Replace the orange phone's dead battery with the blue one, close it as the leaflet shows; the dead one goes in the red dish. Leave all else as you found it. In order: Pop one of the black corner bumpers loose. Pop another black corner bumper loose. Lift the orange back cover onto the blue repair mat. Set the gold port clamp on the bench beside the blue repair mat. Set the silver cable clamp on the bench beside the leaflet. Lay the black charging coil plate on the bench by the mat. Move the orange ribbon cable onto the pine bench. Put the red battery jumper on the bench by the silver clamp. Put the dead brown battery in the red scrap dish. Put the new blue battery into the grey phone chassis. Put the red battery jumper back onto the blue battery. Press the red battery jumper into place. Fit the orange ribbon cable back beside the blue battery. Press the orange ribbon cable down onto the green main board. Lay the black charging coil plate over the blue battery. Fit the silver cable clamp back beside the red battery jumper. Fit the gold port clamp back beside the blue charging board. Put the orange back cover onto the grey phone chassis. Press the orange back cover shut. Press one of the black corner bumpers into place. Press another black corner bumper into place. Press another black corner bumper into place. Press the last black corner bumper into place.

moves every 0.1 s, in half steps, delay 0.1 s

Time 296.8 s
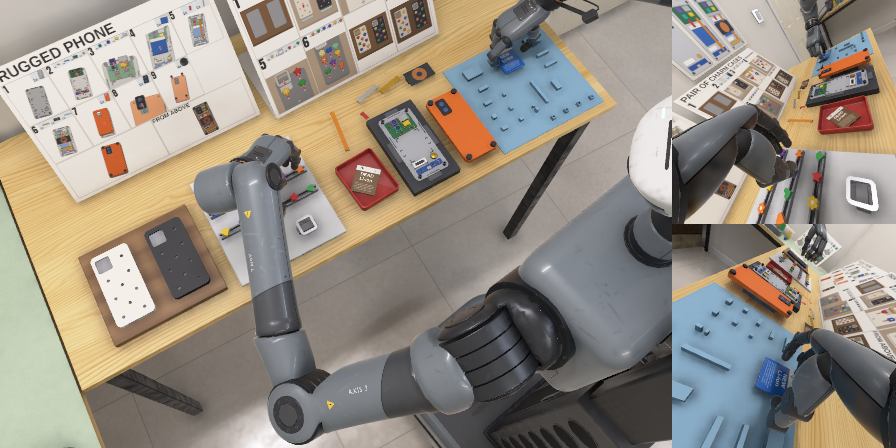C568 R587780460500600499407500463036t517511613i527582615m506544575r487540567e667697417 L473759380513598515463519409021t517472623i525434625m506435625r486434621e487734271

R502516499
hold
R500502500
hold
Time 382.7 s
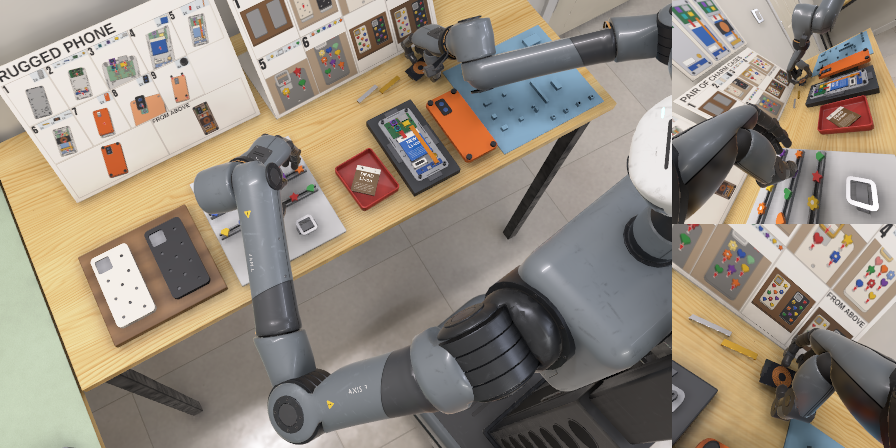C568 R540779454498600499447500585015t517524607i526567609m506544569r487541561e644713422 L473759380513598515463519409021t517472623i525434625m506435625r486434621e487734271

R500472478
R498482449500506500500
R492490419500510500500
R490496401500512500500
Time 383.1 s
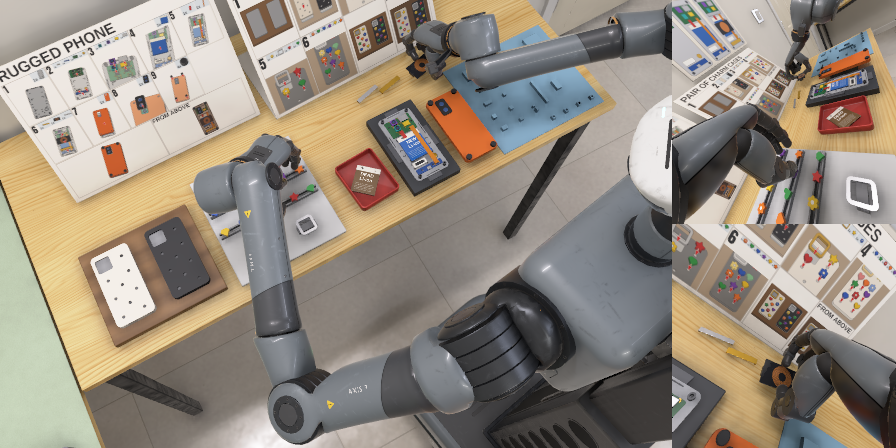C568 R540774448497600499449499586015t517524607i526567609m506544569r487541561e645713422 L473759381513598515463519409021t517472623i525434625m506435625r486434621e487734271

R490498397502514499500e475526495
R491500396502514499500t501503499i500495499m500500499e465528494
R491500396500514500500e458534491
R490502397499512498500t501505499i500494498m500500498r500500498e453538487
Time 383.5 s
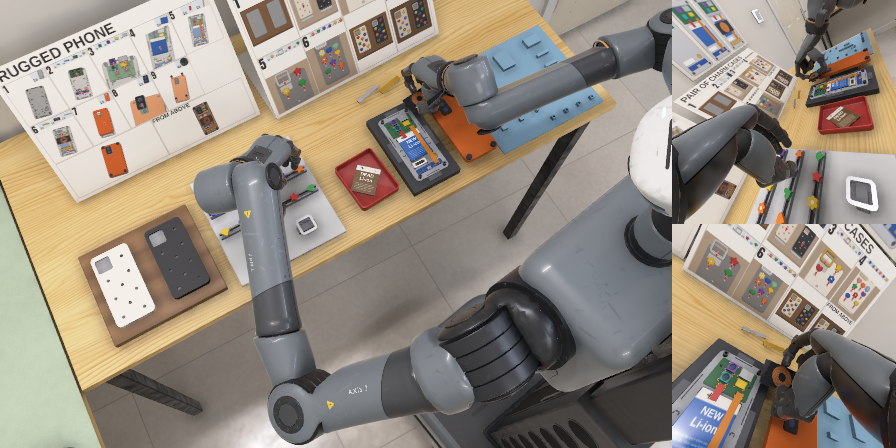C568 R538774423497600501459498591014t517524608i526566609m506544569r487541561e638721420 L473759380513598515463519409021t517472623i525434625m506435625r486434621e487734271

R490502404501512497500t501506498i500493497m500501498e450538485
R494512430502508499500e461530485
R497520459500504500500t501507498i499492497m500501498r500501498
R498514482
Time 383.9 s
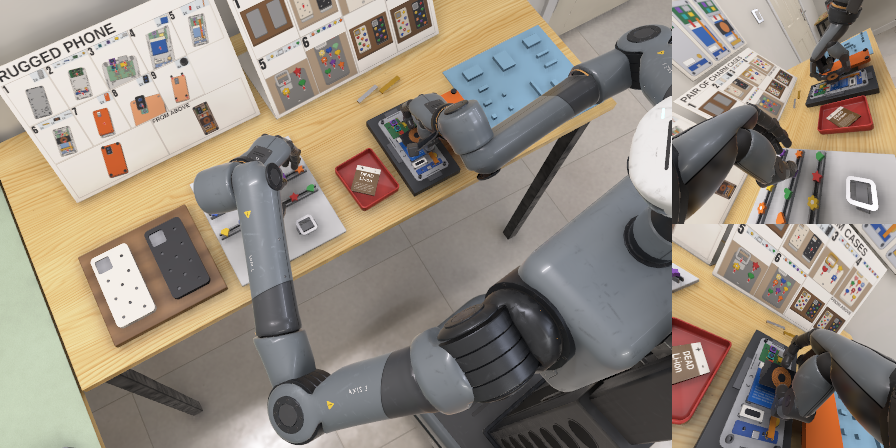C568 R536775405497600502466498594014t517525608i526566609m506545567r487541559e630727417 L473759380513598515463519409021t517472623i525434625m506435625r486434621e487734271

Rt501508497i499491496m500500497r500501498
R500502500
hold
R500502500497500499500
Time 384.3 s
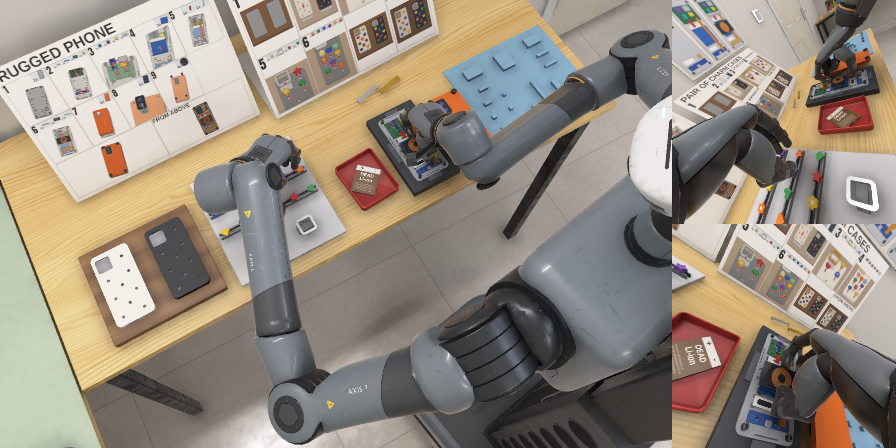C568 R536777404497600501466498594014t517525608i526565609m506545564r486543557e629728417 L473759380513598515463519409021t517472623i525434625m506435625r486434621e487734271

R501506504490502499500
R502510506484504501500
R501510504488502500500
R502506503496496501500
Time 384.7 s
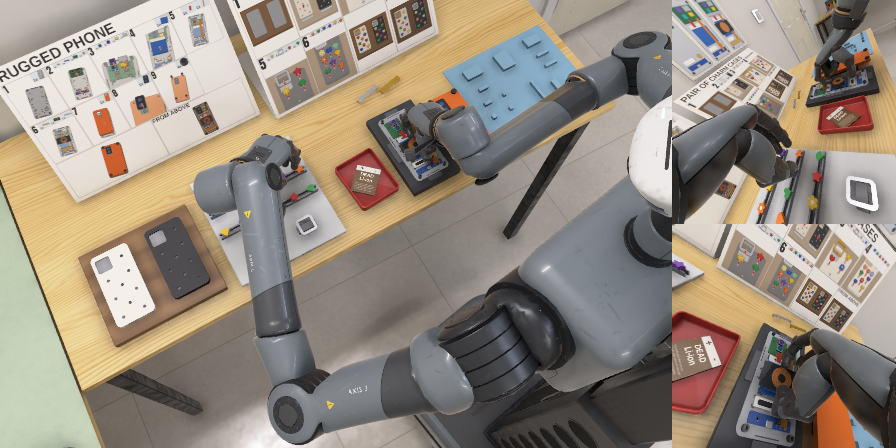C568 R536778405497600493468506595014t516525608i526565609m506545564r486543557e631728417 L473759380513598515463519409021t517472623i525434625m506435625r486434621e487734271

R501504502498494501500
R501506502500496500500
R500506500500502500500
R500506500500508500500
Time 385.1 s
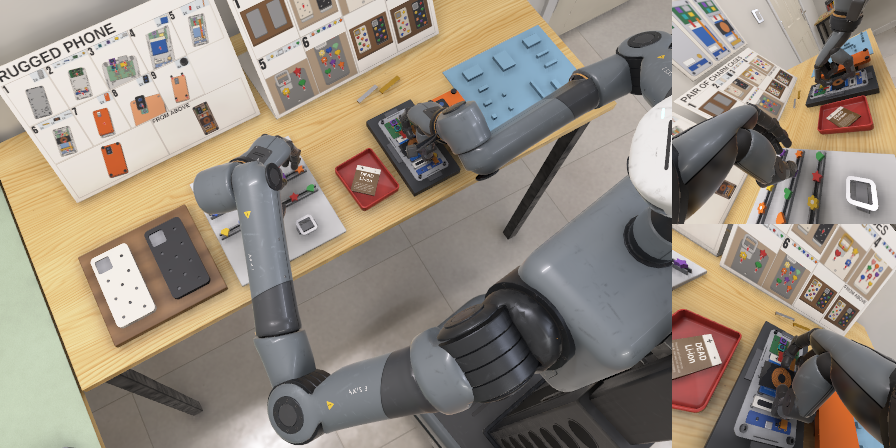C568 R536779405497600492465506593014t517525608i526565609m506545564r486543557e632728417 L473759380513598515463519409021t517472623i525434625m506435625r486434621e487734271

R499506498500512500500
R499506498499512498500
R501506497501502497500
R503506498502494499500
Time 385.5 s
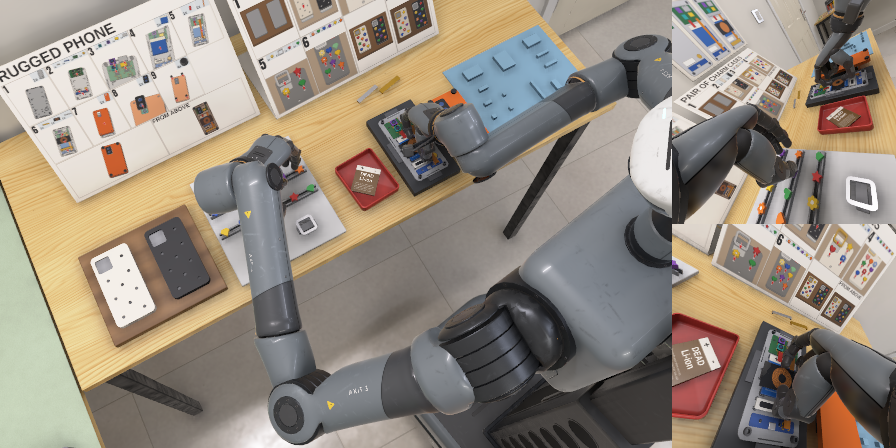C568 R536779405497600492472507596013t516525608i526565608m506545564r486543557e630730416 L474759380513598515463519409021t517472623i525434625m506435625r486434621e487734271

R503504498500492500500t501503499i500495498
R502502496t500498501i500498500m500500502r500500501
Rm500500503r500499502
Rm500499503r500499503
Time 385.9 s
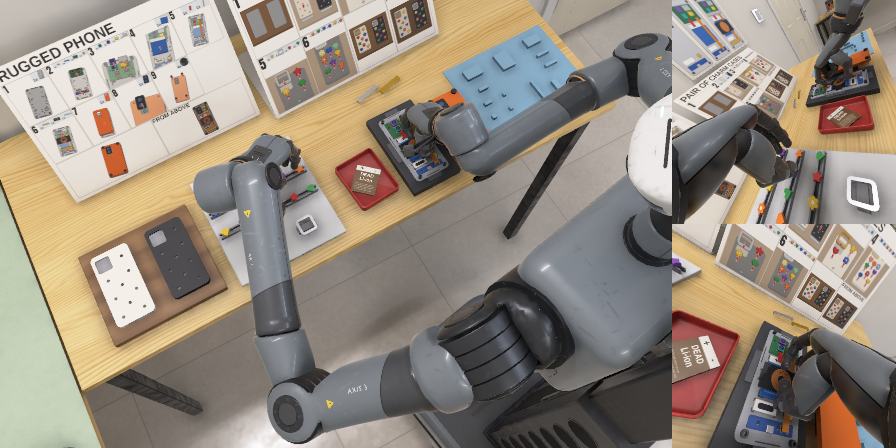C568 R536779405497600493468506595006t518531606i525562608m506545565r486543558e631729416 L473759381513598515463519409021t517472623i525434625m506435625r486434621e487734271

Rm500499503
hold
Rm500500502r500499501
R502506496m500500502r500499502
R502508496m500500502
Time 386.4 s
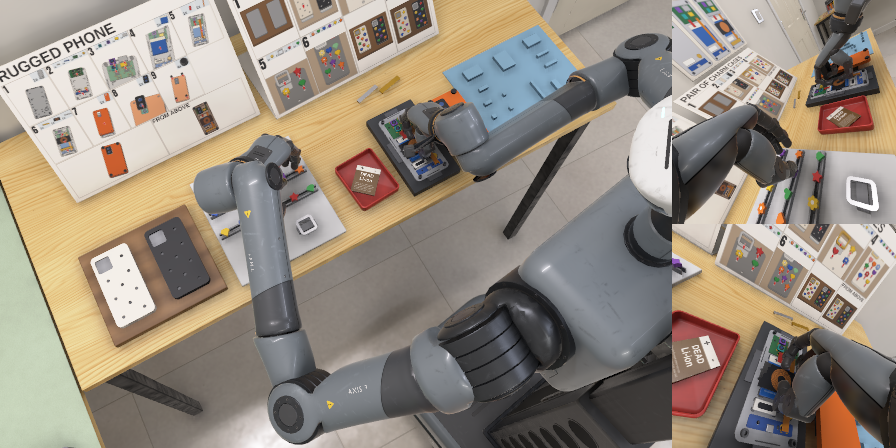C568 R536779405497600493468506595007t518530606i525562608m506544569r487541561e631729416 L473759380513598515463519409021t517472623i525434625m506435625r486434621e487734271

R502512496m500500502r500500502
R502516496
R502520496
R502522496r500500501
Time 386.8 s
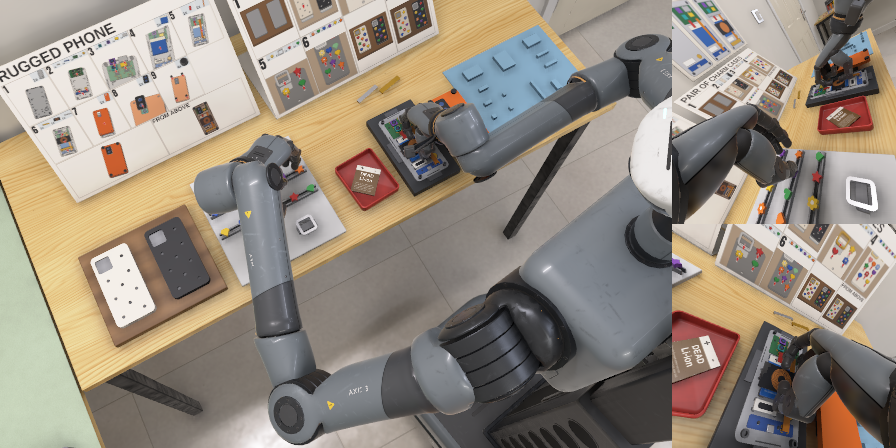C568 R535780405496600493468505595007t518530605i525563607m506544571r487541563e631729416 L474759380513598515463519409021t517472623i525434625m506435625r486434621e487734271

R502522496
hold
hold
R502522496
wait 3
R502518496
R502514496e498498501
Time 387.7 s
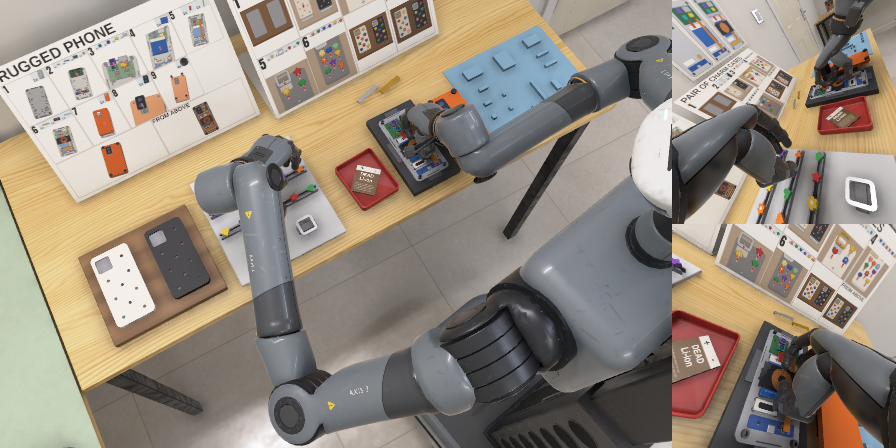C568 R535780405496600493468505595007t518530605i525563607m506544571r487541564e631730416 L474759380513598515463519409021t517472623i525434625m506435625r486434621e487734271

R502510496e499496503
R502506496
R502502496
R501498494m500500501
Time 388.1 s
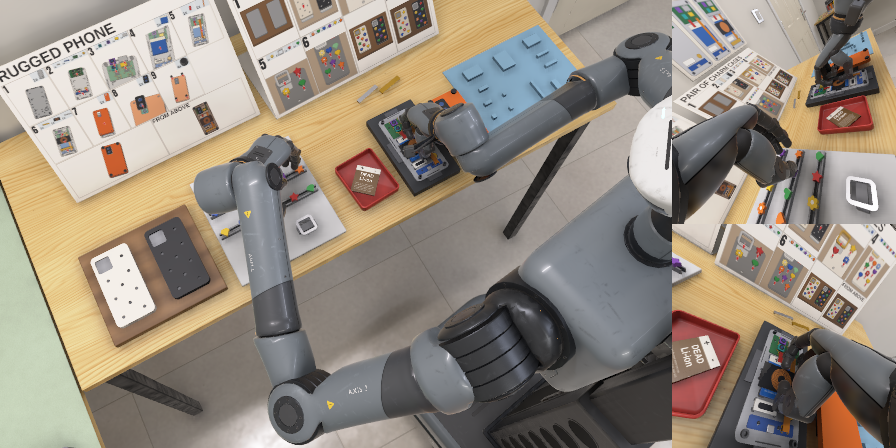C568 R535780405497600493468506595007t518530606i525563608m506544571r487541564e631729416 L473759380513598515463519409021t517472623i525434625m506435625r486434621e487734271

hold
R502500496
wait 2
Rt500499500i500498499
Rt500494502i500503500m500500501r500500501
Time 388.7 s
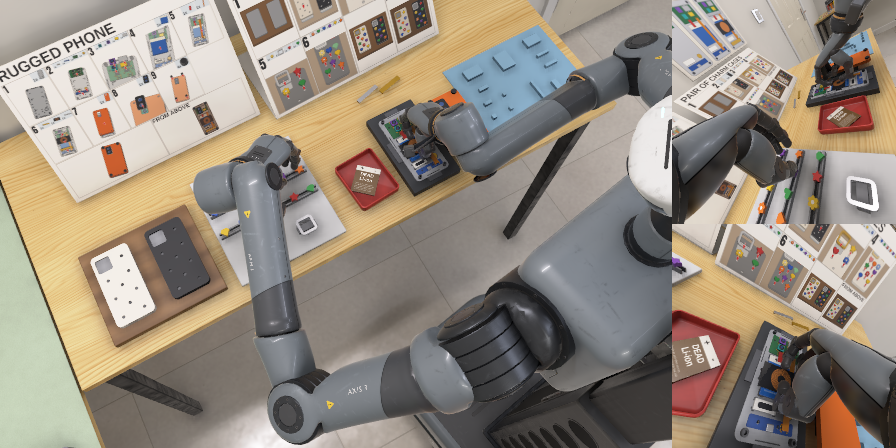C568 R536779405497600493468506595008t517529606i525563609m506544572r487541564e631729416 L473759380513598515463519409021t517472623i525434625m506435625r486434621e487734271

Rt500490502i501510500m500500502r500499502
Rt500489501i501513501m500500503r500499503
Rt500490501i501513501
Rt500493500i501512501
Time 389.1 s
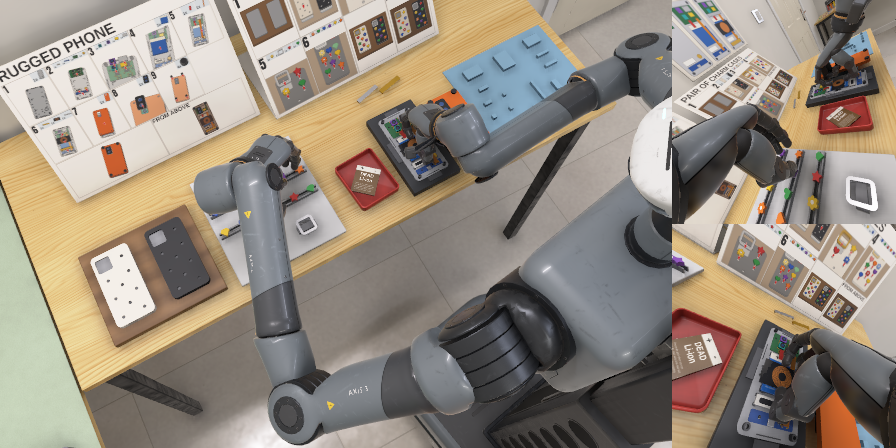C568 R536779404497600492468507594023t517518608i526570608m506544575r487540566e631729416 L474759380513598515463519409021t517472623i525434625m506435625r486434621e487734271

Rt500497500i501512501
Rt500500499i501513502
Rt500501500i501510501
R500502500
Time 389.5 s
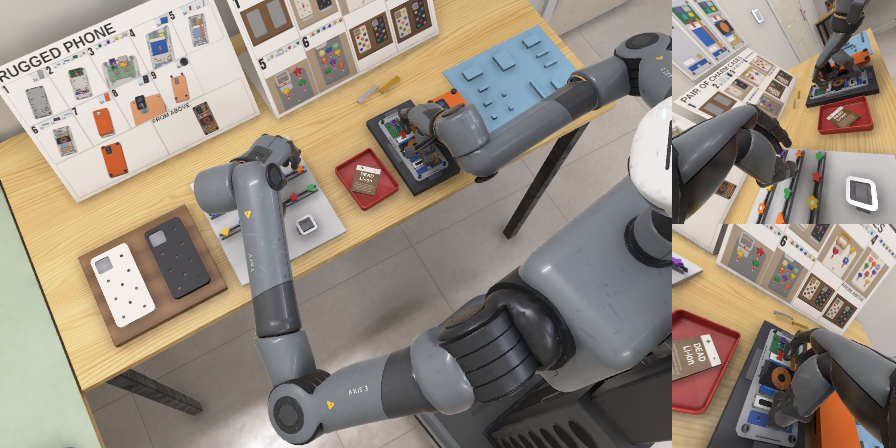C568 R536779405497600493468506595030t518516608i527581608m506544575r487540567e631729416 L473759380513598515463519409021t517472623i525434625m506435625r486434621e487734271

Ri500503501
Ri500501501
Ri500497501
Ri500494500
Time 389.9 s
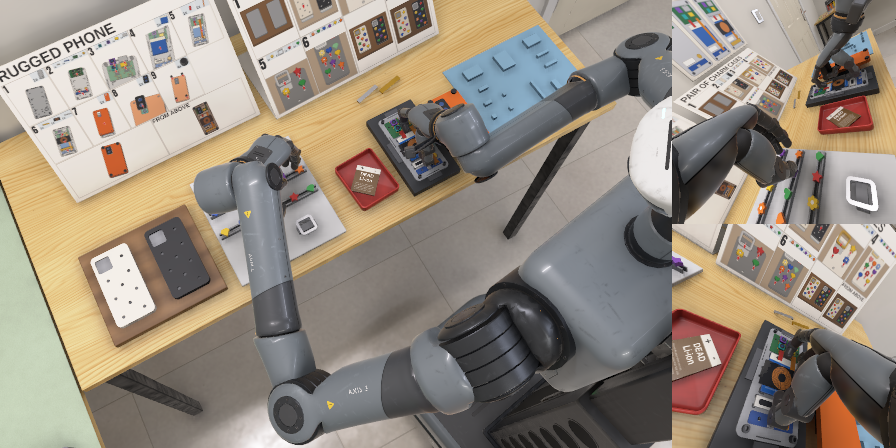C568 R536780405497600493468506595031t518516608i527583609m506544575r487540567e631729416 L473759380513598515463519409021t517472623i525434625m506435625r486434621e487734271

R500498500i500494500
R500494500i500495499
R502490499i500495499
R501484497i500495499
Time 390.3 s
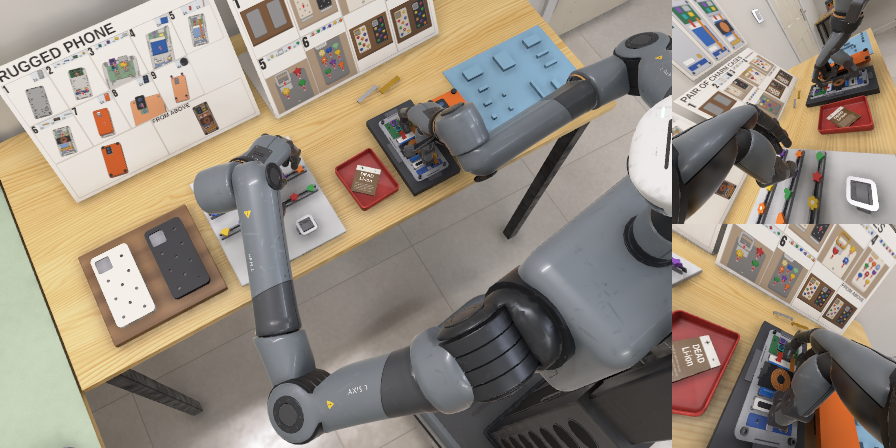C568 R536778405497600492468506595028t518516608i527578609m506544575r487540567e631728417 L473759381513598515463519409021t517472623i525434625m506435625r486434621e487734271

R501484497
R500490500i500501500
hold
hold
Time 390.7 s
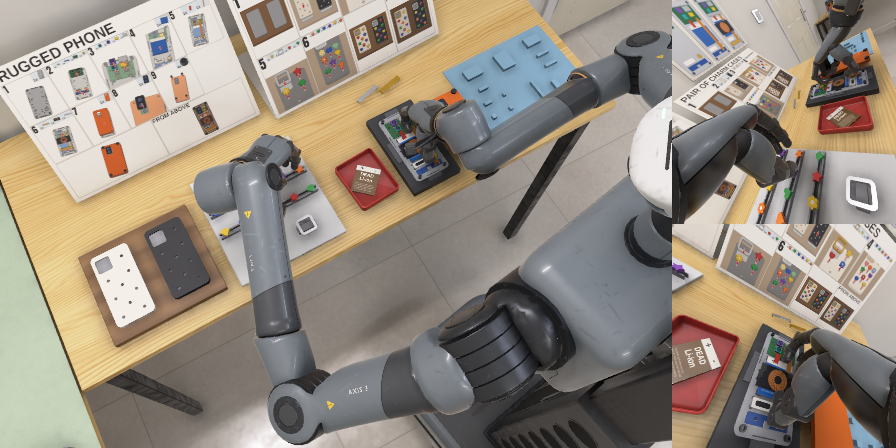C568 R536776405497600492468506595028t518516608i527576609m506544575r487540567e631728417 L473759380513598515463519409021t517472623i525434625m506435625r486434621e487734271

hold
R494492506512500500500t500505500i500496501
R487486516522500497500t500510500i499490500
R471490540517496496500t500512500i499488500
